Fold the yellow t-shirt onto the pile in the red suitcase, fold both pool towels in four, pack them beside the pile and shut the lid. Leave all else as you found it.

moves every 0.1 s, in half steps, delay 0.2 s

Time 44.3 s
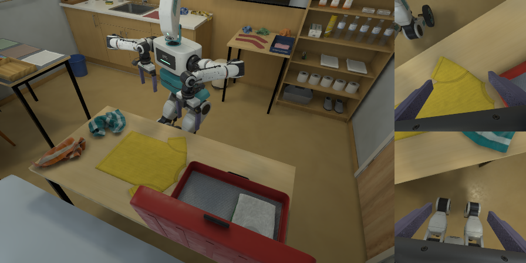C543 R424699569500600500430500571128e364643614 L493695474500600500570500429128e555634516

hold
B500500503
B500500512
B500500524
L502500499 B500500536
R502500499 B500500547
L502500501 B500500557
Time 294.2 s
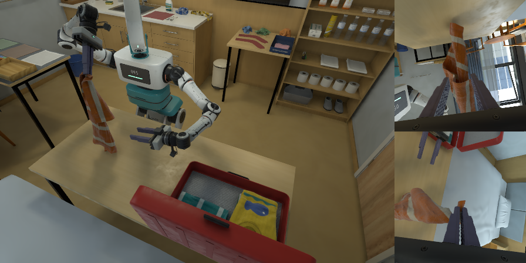C543 R386618461502571429476432431005e331612542 L427686444409520536462497407049e524683485

hold
hold
hold
hold
hold
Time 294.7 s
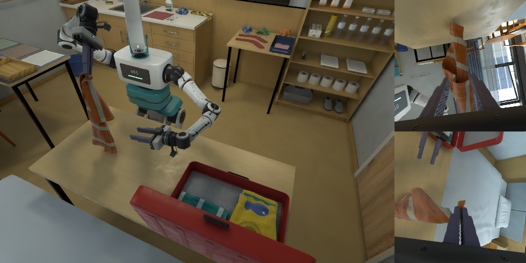C543 R386618461502571429476432431005e331612542 L427686444409520536462497407049e524683485

hold
hold
hold
hold
hold
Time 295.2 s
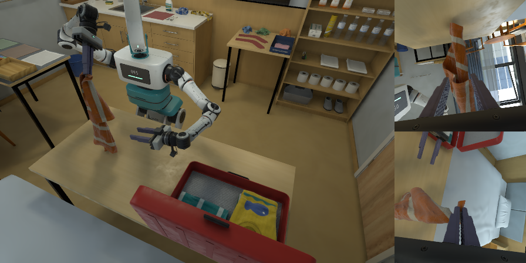C543 R386618461502571429476432431005e331612542 L427686444409520536462497407049e524683485

hold
hold
hold
L494498485501494502500
L487494470499486504500
L486492465497484505500
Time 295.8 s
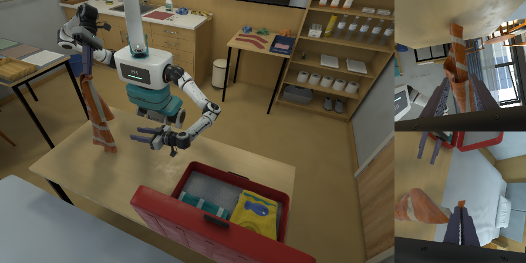C543 R386618461502571429476432431005e331612542 L427686444409520536462497407049e524683485

L488492464497484503500e502496501
L487494462499482502500e505494503
L487494460499480504500
L487492456497480505500
L489492453497480505500e494516502
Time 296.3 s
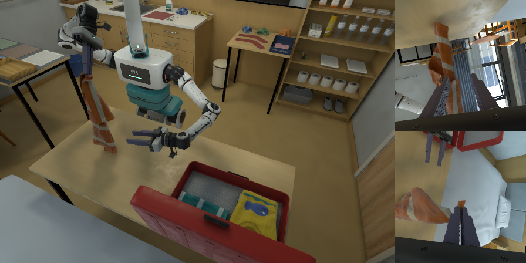C543 R386618461502571429476431431005e331612542 L424685435404518523476494403049e524683485

L491496455497478503500
L492500457498478501500
L496504455499478498500
L497512453501476498497
L499520452503474495500
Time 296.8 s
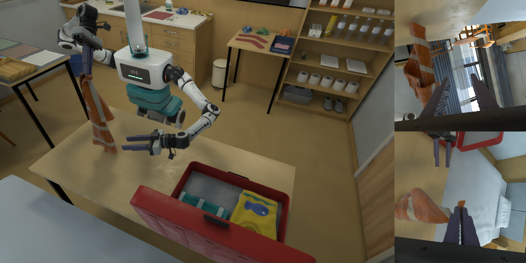C543 R386618461502571429476432431005e331612542 L421683423401515505494492401049e523685485

L503526451504474491500
L505532453505474488500
L508534456505474488500
L511538459504474486500
L516542462506474486500
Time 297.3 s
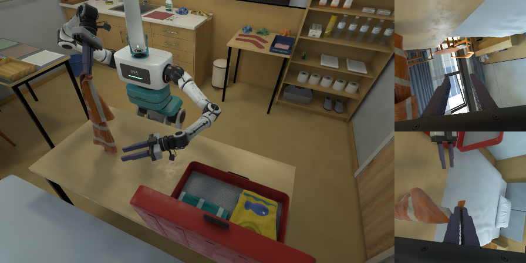C543 R386618461502571429476431431005e331612542 L421689409404522481519494402046e525684486

L519544465506474486500
L522546469506474484497
L523546473506474484500
L525544476504474486500e511474503
L528542482503474487500
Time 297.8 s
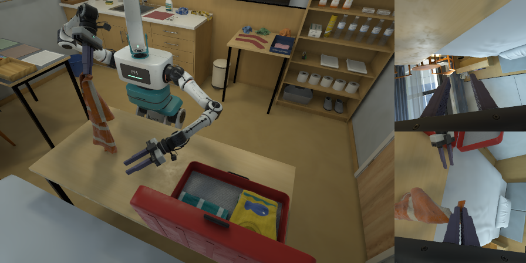C543 R386618461502571429476431431005e331612542 L426701399416536460541495409046e527681487

L528538488501474487500
L523534493498476492500
L515528502495480497497
L504522520494486502500
L487514541493494506500
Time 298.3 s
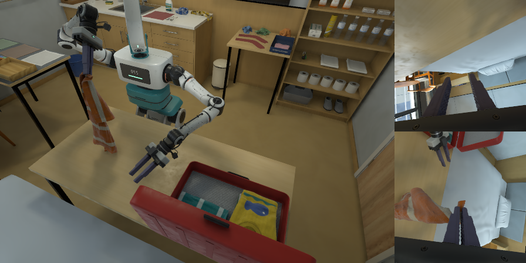C543 R386618461502571429476432431005e331612542 L432711395431545443559491420043e530675488

L467508568494506510500
L452506586497518513496
L447498590501526516500
L448490588501528518500
L453478578499526519500
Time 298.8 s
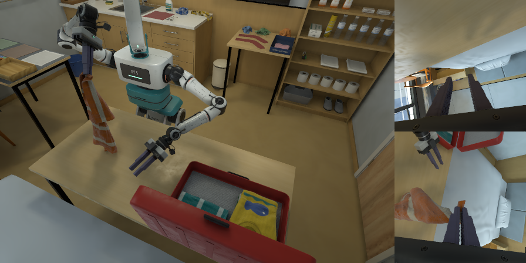C543 R386618461502571429476432431005e331612542 L427715409429537440561491422036e534678493

L458472570497524519500
L465464560498522521500
L470460550498520521497
L477456542495518520500
L481458535495516518500
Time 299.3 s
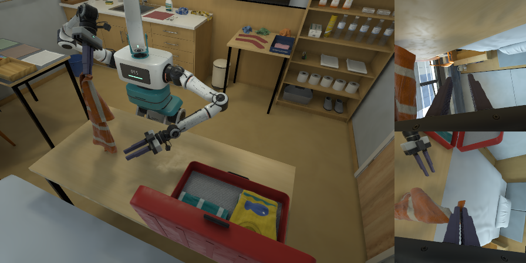C543 R386618461502571429476431431005e331612542 L415709429412521458542499409036e536671494

L483456530495514518500
L487454529495512520496
L491456527495512520500
L495458526495512518500
L494462524494510516500
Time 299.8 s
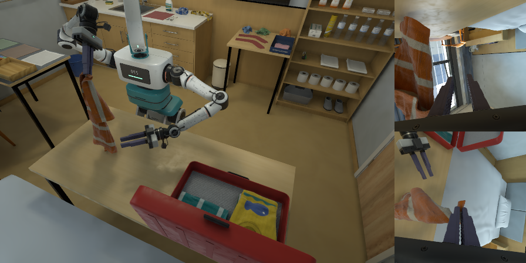C543 R386618461502571429476432431005e331612542 L410697439404503471529502404031e536669493

L496466522496510514500
L498468521496510514500
L502468520496510514500
L502470520497508513500
L503474518497508511500
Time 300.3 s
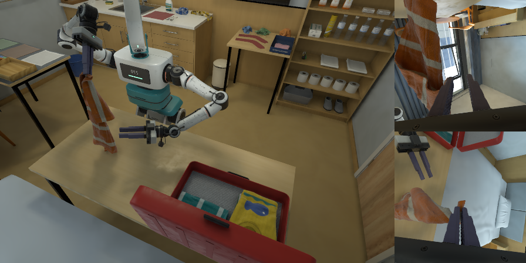C543 R386618461502571429476432431005e331612542 L408686445403487481519501402031e536670493

L501484512
hold
hold
hold
L496504501501500502500
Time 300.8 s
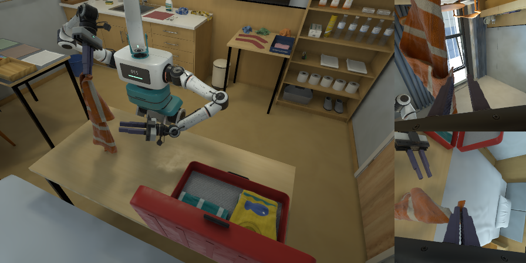C543 R386618461502571429476432431005e331612542 L409681449403480487513500401031e536670493

L492506502499500504500
L491506505500500506500
L491506505500500506500
L491508505500500506500
L489506505498500507500e485506485
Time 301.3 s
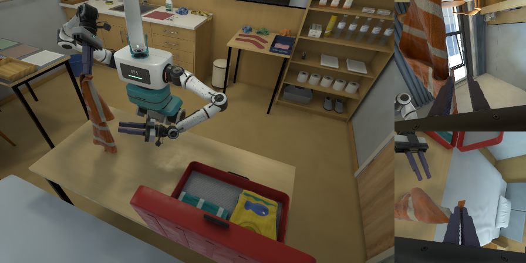C543 R386618461502571429476432431005e331612542 L407682450404476487513500401031e534671492

L486506508498500509500
L485506506498500509500
L483508507499500511500
L482506509499500511497
L480502512497500513500
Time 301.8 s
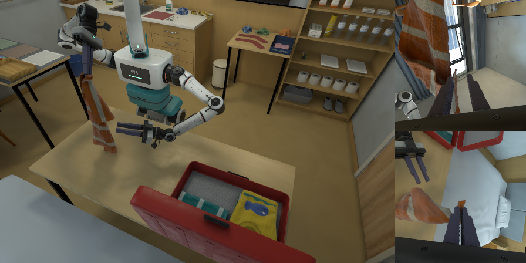C543 R386618461502571429476432431005e331612542 L404684451406469487513500401031e531674489

L480500510497500513497
L477496507499500513500
L474492503499500513500
L471492502499500511500
L471490500497498511500
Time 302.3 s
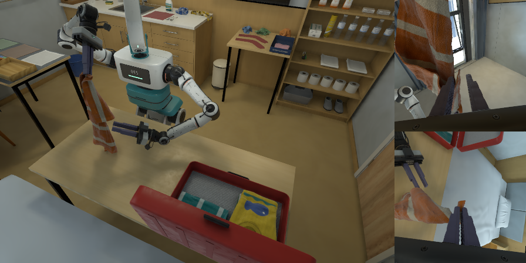C543 R386618461502571429476431431005e331612542 L398684454410457488513500401028e524681484

L472488497497498513500
L474488497499500513500
L478486496499500511500
L482486497498500509500
L485486498500500506500
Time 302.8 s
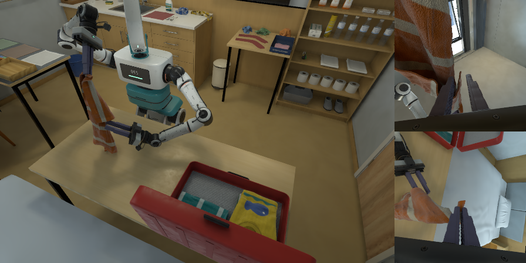C543 R386618461502571429476432431005e331612542 L390681453416447489513500401028e515688480

L485486500500500506500
L487486499499500504500
L489486499499500504500
L491486498499500504500
L494488500499500504500
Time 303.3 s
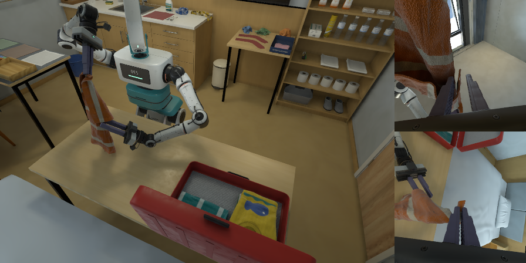C543 R386618461502571429476432431005e331612542 L386677453419442489513500401028e509691478

L494490500
L496490499501500502500
L496490499501500504500
L496492499
hold
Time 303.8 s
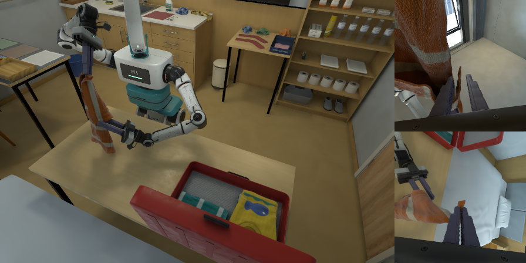C543 R386618461502571429476432431005e331612542 L384674453421439489513500401028e507691478

L500498500
hold
hold
hold
hold
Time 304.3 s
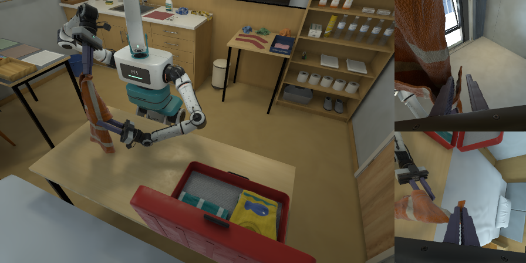C543 R386618461502571429476432431005e331612542 L384673453422438489513501401028e506692477

hold
hold
hold
hold
hold
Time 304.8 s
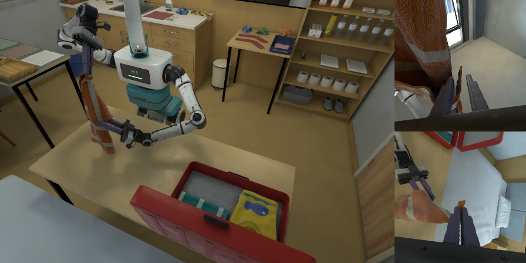C543 R386618461502571429476432431005e331612542 L384673453422438489513501401028e506692477

L498498501498500501492
L498498499498500501482e495494495
L496498499
L496498501
L498498501
hold
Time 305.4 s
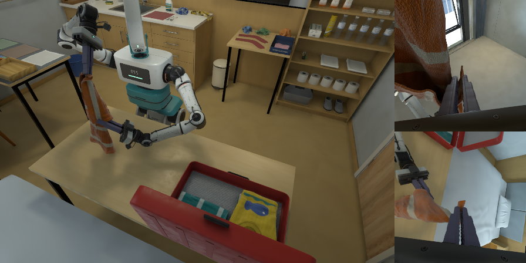C543 R386618461502571429476431431005e331612542 L383673453422438490513500401010e505691477

L500500500500500500495
L500500500500500500495
hold
hold
hold
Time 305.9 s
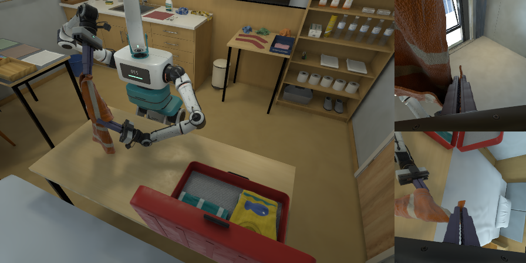C543 R386618461502571429476432431005e331612542 L383672453422438490513500401003e505691477

hold
hold
hold
hold
hold
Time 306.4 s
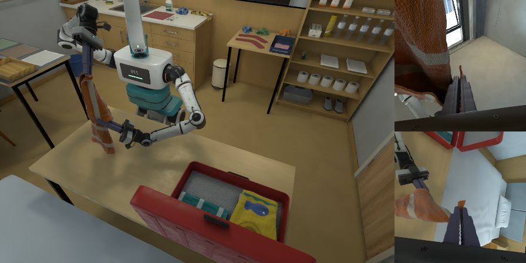C543 R386618461502571429476432431005e331612542 L383672453422438490513500401003e505691477

hold
hold
hold
hold
hold
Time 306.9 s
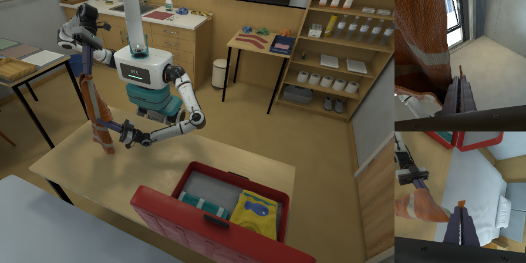C543 R386618461502571429476432431005e331612542 L383672453422438490513500401003e505691477

hold
hold
hold
hold
hold
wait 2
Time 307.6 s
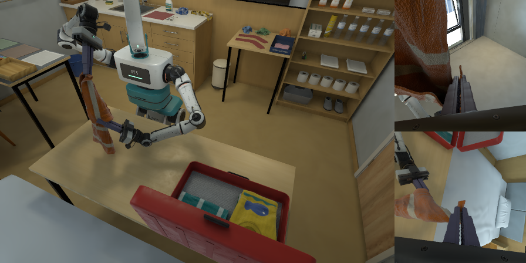C543 R386618461502571429476432431005e331612542 L383672453422438490513500401003e505691477

hold
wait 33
R500500500499502498500 L501500498498494499500
R498500501499504496500 L504498493495490497500
R496500501499504496500 L506498492495490495500
R496498499499504496500 L506498492493488496500
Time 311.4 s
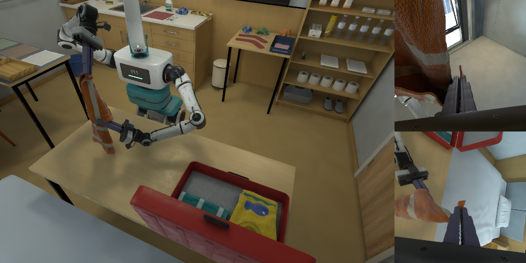C543 R386618461502570429474432432005e331612542 L383672452422439488516498401003e506691477

R496498499497504497500 L506498492492488494500
R496498499497504497500 L506498490492488494500
R496500501499504496500 L506498490493488496500
R496500501499506496500 L506498492493488496500
R496498499499506496500 L506498492492488494500
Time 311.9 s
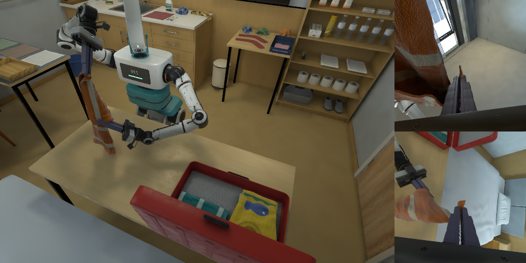C543 R384618461501569428469431434005e330612543 L385672450421441484526491404003e509690478

R496498499497506497500 L506496490492488492500
R496498499496506495500 L506496490492486492500
R496498501498506494500 L506496492490486493500
R494498502498506494500 L506496490490486493500
R494498500496506495500 L506494490490486493500
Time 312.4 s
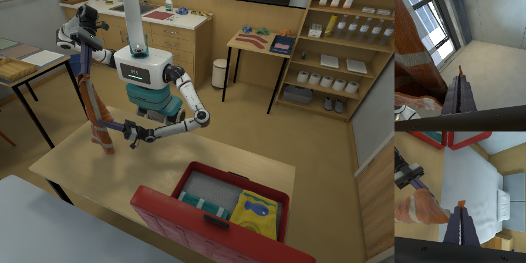C543 R383618461500568426462432437005e329612543 L387671447419445479537481409003e512690479

R494500500496506495500 L508494492492486492500
R494498500498508494500 L507496490489484491500e511492503
R494498500498508492500 L507494490489484491500
R492498500498508492500 L507492490489484491500
R492498500496508493500 L508492492488484489500
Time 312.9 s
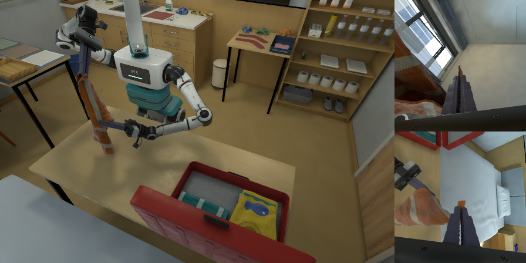C543 R382617461499566425455433441005e327613544 L388669445418449473547469418003e515689481

R492498500496508495500 L508492492486482487500
R492498500498508492500 L508492492486482487500
R490498501498508492500 L508492492486482487500
R490498501496510493500 L508490492485482485500
R490498501496510493500 L509490493485482483500
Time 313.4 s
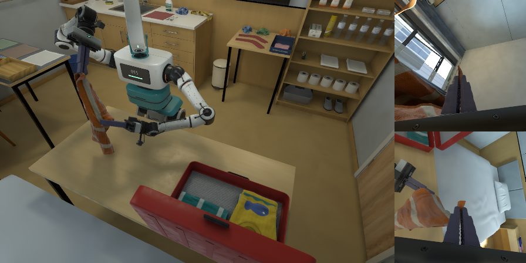C543 R379617461498564423446435447005e326613545 L391667442418455465555454431003e518688482

R490498501497510490500 L509490493485482483500
R488498501497510490500 L509488493484482482500
R486498502495510491500 L510484493482482482500
R484498502495510491500 L511482495482482480500
R484498501497512490500 L511484495484480480500
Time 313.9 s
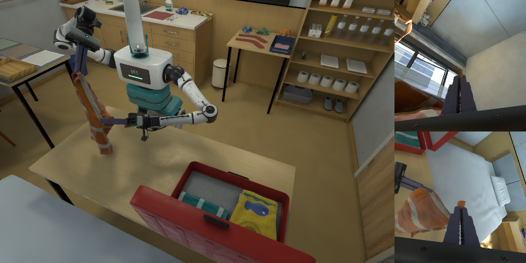C543 R377616461496562422438437454005e324614546 L393665440418461458557438446003e522685484

R484498501497512490500 L510482493482480480500
R484498502495512491500 L510480493481482478500
R482498503495512491500 L510478493483482476500
R482498503495512491500e489498513 L511476495483482476500
R482498501497512490500 L509476495482484474500
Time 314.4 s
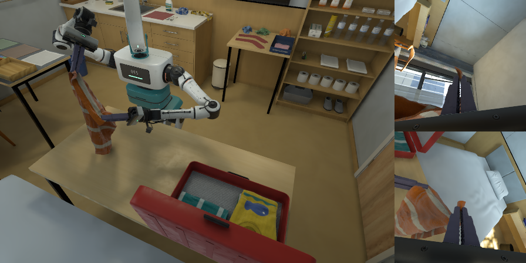C543 R372616462493559420428441463005e321615547 L396660438420469449551420468003e524677484

R480498502497512490500 L507476496482484474500
R480498502495510491500 L505478495482484474500
R484498502496508493500 L503482497485486477500
R488498503498508492500 L500484500489490482500e496460493
R490498501498508494500e499500502 L499488502492492486500e495436495
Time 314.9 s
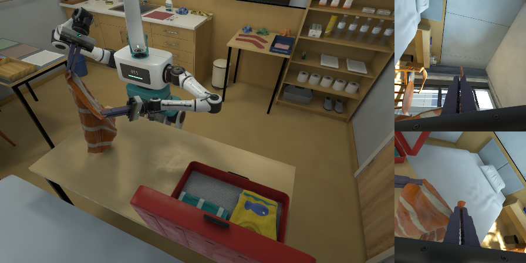C543 R367616462490557419420447473004e318615550 L398653437422479441533406489003e526667483

R492500500498506494500 L502490499492494488500e494434500
L503492497496496493500e499460502
hold
hold
L500500500
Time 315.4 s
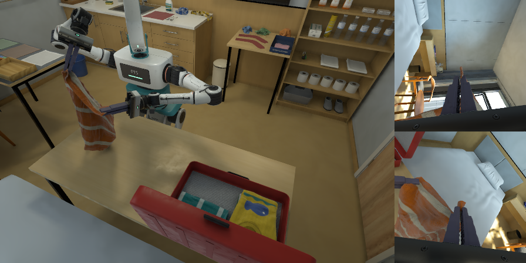C543 R365615462488556418416451479004e317616551 L398650437424484437522402499003e525654482

hold
hold
R496498501498502499500 L499496502496498495500e492458502
R492498502497506497500 L497492503493496490500e485416506
R490498503497506497500 L499488502492494488500e479398514
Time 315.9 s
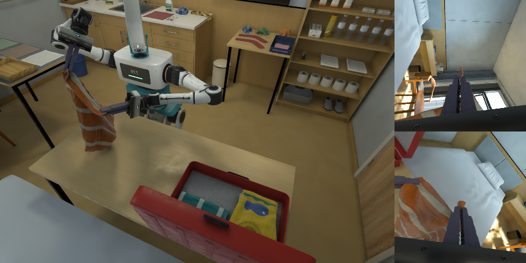C543 R365615462488556418416451479004e317616551 L398650437424485437521402498003e525654482

R492498500497506497500 L500490500492494488500e472394520
R490498501496506495500 L502488499492494486500e463386531
R486498502498510492500 L503488497492494486500e463394538
R484498502498510492500 L504492499493494491500e475440524
L503498497e492480508
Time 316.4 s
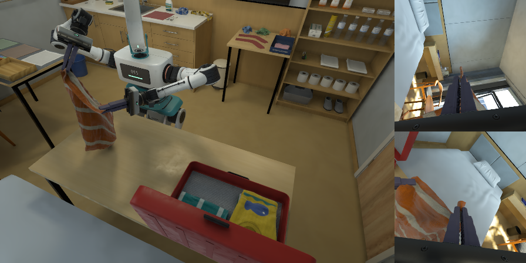C543 R362615463485554417413454485004e316616552 L398647437425488435509401507003e518628487

hold
L500500500
hold
hold
hold
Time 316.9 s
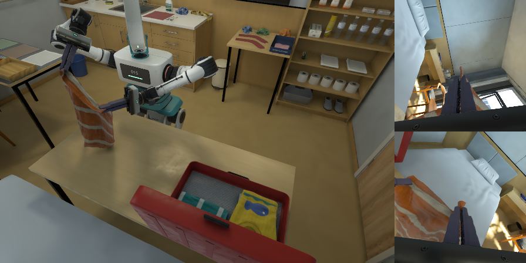C543 R360615463484554417411456488004e316616552 L399646437426489433507401509003e515620490

hold
hold
hold
hold
hold
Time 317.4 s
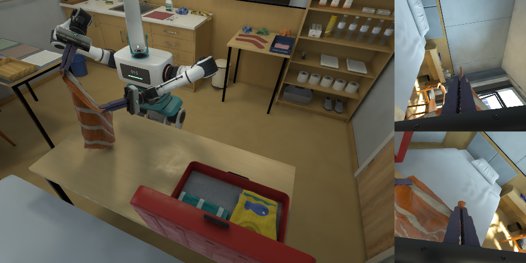C543 R361615463484554417411456488004e316616552 L399646437426489433507401509003e515620490

hold
hold
hold
hold
hold
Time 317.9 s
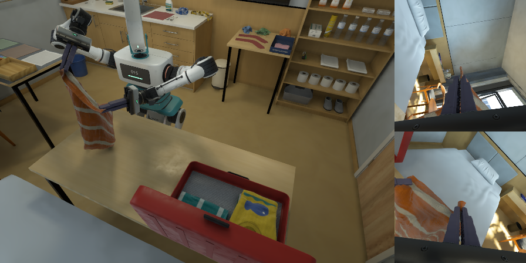C543 R361615463484554417411456488004e316616552 L399646437426489433507401509003e515620490

hold
hold
hold
hold
hold
